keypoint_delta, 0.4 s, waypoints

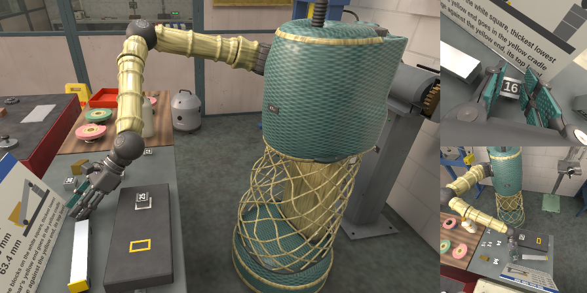R -400 563 557, -62 65 -44, -58 0 81, 33. Camera 598, 1 53 85, 100 -2 0

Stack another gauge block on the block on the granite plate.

R516433498476500531516500479
